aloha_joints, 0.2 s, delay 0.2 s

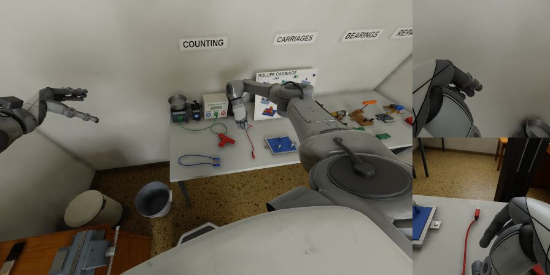R joints 60 51 -74 42 -88 110 41, 560 -462 83, -17 -41 -90, -87 50 -6, 11, tips 17 31 122, 18 70 123, 7 47 80, -11 43 71. L joints 29 55 -2 120 -125 61 -111, 617 198 388, 36 -69 -63, -93 -27 -24, 104, tips 9 10 133, 25 -112 135, 7 -113 135, -11 -113 131. Torso joints 784. Base. Camera 127 -28 676, 58 -23 -78, -37 -93 0
[0.499, 0.953, -0.041, 2.098, -2.180, 1.065, -1.939, 1.00, 0.009, 0.010, 0.133, 0.025, -0.112, 0.135, 0.007, -0.113, 0.135, -0.011, -0.113, 0.131, 1.049, 0.889, -1.299, 0.742, -1.535, 1.921, 0.718, 0.10, 0.017, 0.031, 0.122, 0.018, 0.070, 0.123, 0.007, 0.047, 0.080, -0.011, 0.043, 0.071, 0.784, 0.000, 0.000, 0.000]

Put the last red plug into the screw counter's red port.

[0.500, 0.953, -0.042, 2.098, -2.181, 1.065, -1.939, 1.00, 0.009, 0.010, 0.133, 0.025, -0.112, 0.135, 0.007, -0.113, 0.135, -0.011, -0.113, 0.131, 0.960, 0.939, -1.208, 0.751, -1.390, 1.902, 0.957, 0.10, 0.017, 0.032, 0.122, 0.018, 0.070, 0.123, 0.007, 0.047, 0.080, -0.011, 0.043, 0.071, 0.784, 0.000, 0.000, 0.000]
